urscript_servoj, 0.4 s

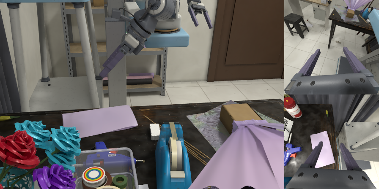R joints 105 22 132 -67 44 -39, 45 -470 161, -64 9 -76, 14 99 0, 60. L joints 23 28 145 71 56 23, 543 90 149, 12 -81 -58, -93 -30 22, 80. Torso joints 704. Camera 51 -1257 486, 12 88 -47, 99 -13 1
servoj([1.8242, 0.3913, 2.3007, -1.1769, 0.7682, -0.6720]) # right
rq_move(65) # right
servoj([0.4094, 0.4967, 2.5376, 1.2406, 0.9859, 0.3953]) # left
rq_move(0) # left
set_torso([0.704])

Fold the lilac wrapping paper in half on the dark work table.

halt
